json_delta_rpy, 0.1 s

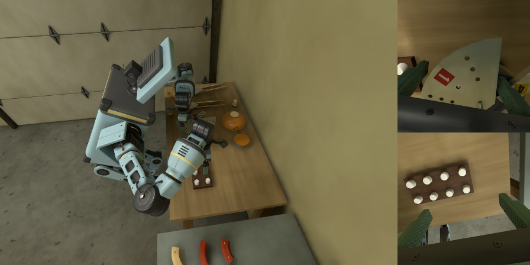R 420 -362 1025, 1 0 -100, 0 -100 0, 110. L 364 -25 919, 2 -1 -100, 28 96 0, 110. Base. Camera 331 -851 1769, 9 66 -74, 99 -14 0

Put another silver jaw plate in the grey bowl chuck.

{"left": {"position": {"x": 0.5, "y": 0.5, "z": 6.0}}}
